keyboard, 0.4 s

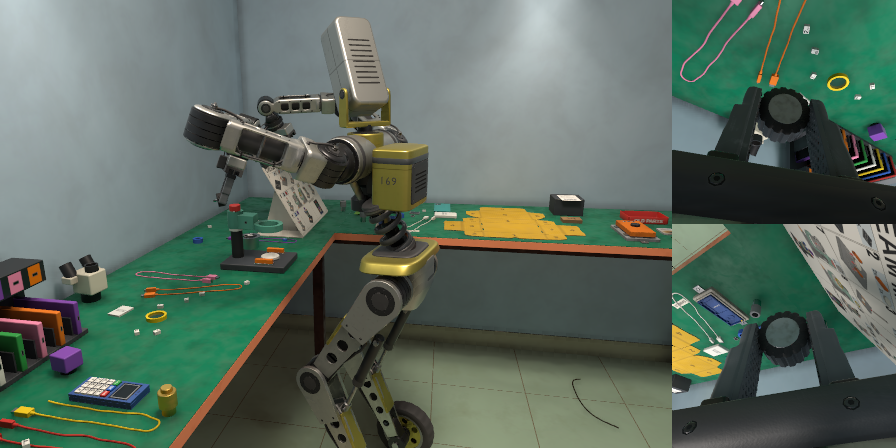R -177 237 1887, 36 89 27, -82 16 55, 36. L -316 285 1342, -34 92 -18, 28 -8 -95, 35. Base. Camera 540, 0 26 97, 100 1 0

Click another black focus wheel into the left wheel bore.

R> a15 s47 k16 q24 l4 x34 L> d4 f16 w25 i2 e28 l12 x35
